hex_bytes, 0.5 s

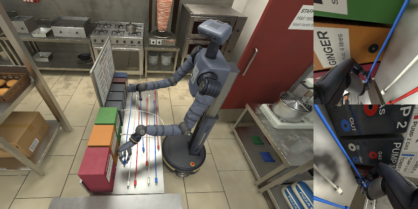R -182 905 1110, -3 68 73, -100 0 -4, 4, tips 16 32 124, 16 57 125, 7 44 63, -10 42 57, -22 42 51. L -149 906 405, 4 68 -73, 100 -1 5, 4, tips 16 -32 124, 16 -57 125, 6 -44 63, -10 -41 57, -22 -42 51. Base. Camera 1002, 4 70 72, 100 -6 0

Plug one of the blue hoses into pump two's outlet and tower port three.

5D53488458967F66CCFFF7F38007FF7FE8027F98008008427F880482F8027F183181FCB85D67087E5987FFF82B7607A38318AE78E8008008008047F07F4800800800800800800
